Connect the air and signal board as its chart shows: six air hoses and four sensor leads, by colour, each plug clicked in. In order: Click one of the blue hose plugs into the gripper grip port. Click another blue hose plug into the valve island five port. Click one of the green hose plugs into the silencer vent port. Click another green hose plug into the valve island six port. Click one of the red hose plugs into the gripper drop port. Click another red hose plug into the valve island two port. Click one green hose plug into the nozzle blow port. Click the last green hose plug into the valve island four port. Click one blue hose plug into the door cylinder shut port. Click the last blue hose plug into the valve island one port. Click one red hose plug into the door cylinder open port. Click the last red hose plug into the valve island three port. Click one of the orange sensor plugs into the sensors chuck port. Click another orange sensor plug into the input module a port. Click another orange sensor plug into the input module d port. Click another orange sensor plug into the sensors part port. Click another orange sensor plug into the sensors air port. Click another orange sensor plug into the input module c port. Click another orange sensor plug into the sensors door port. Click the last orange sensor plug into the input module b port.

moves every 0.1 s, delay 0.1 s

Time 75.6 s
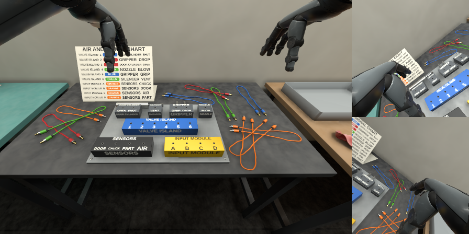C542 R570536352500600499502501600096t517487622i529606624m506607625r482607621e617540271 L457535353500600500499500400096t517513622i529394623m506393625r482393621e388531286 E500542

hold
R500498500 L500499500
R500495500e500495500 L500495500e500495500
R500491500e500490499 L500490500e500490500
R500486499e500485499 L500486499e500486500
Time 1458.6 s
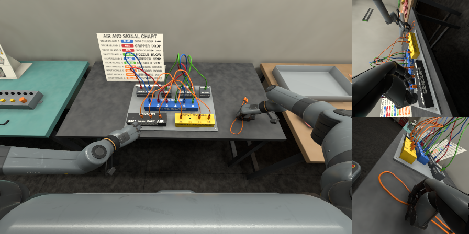C557 R599681362500600500408500540000t518536608i524551609m506544575r487540567e600578291 L445646326472573562411505454025t517474623i525433625m506433625r486432621e374551268 E500557

Rt500503499i500497498m500500499r500500499
Rt500505498i499495497m500500497r500500497
Rt500507497i499494496
Rm500500497r500500497
Rm500500497r500500497
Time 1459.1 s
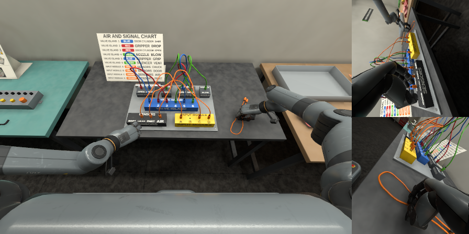C557 R599681362500600500408500540000t518537607i524551609m506544572r487540564e600578291 L445646326472573562411505454025t517474623i525433625m506433625r486432621e374551268 E500557

Rm500500497r500500497
Rm500500497r500500497
Rm500500497r500500497
Rm500500497
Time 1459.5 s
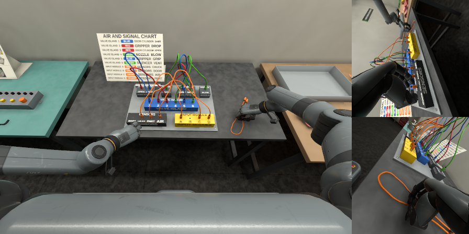C557 R599681362500600500408500540000t518537607i524551609m506544569r487540561e600578291 L445646326472573562411505454025t517474623i525433625m506433625r486432621e374551268 E500557

Rm500500497r500501497
Rm500500497
hold
Rm500501498r500501499
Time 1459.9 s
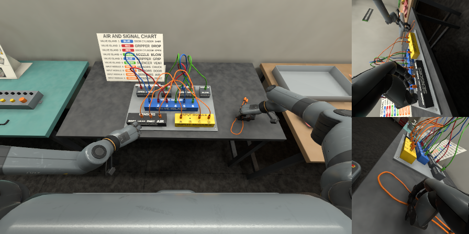C557 R599681362500600500408500540000t518537607i524551609m506544565r487541557e600578291 L445646326472573562411505454025t517474623i525433625m506433625r486432621e374551268 E500557

hold
Rr500501499
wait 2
R500498500
R500494500
R500488500499500500500
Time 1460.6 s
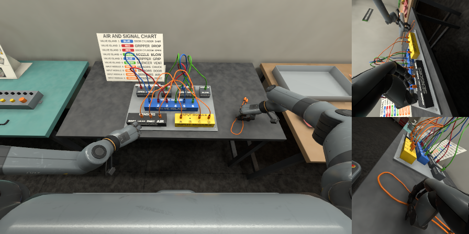C557 R599680361500600500408500540000t518537607i524551609m506545563r486542556e601577291 L445646326472573562411505454025t517474623i525433625m506433625r486432621e373551267 E500557

R498482499498500501500
R498475499497500501500e511480498
R497470499496500502500e511477497
R496464499496500502500e513475496
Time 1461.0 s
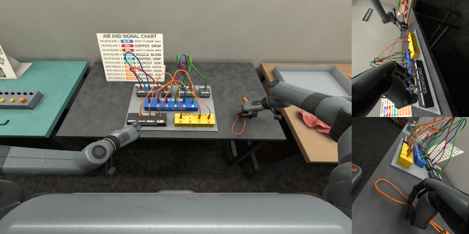C557 R598671361499600496408501540000t518537607i524551609m506545563r486542556e605571289 L445646326472573562411505454025t517474623i525433625m506433625r486432621e373551267 E500557

R496460499495500502500e511472497
R496455499494500503500e509472497
R495453499493501503500
R494452499494502503500
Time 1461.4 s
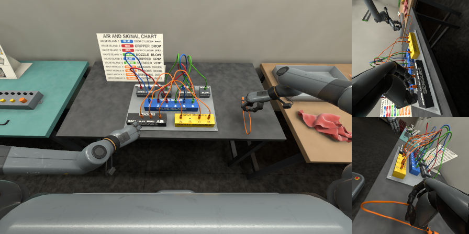C557 R596653361495599489408500540000t518537607i524551609m506545563r486542556e610559287 L445646326472573562411505454025t517474623i525433625m506433625r486432621e373551267 E500557

R495451499495503503500
R496451499495505503500
R496452498495506502500
R495452498496507502500e507476488
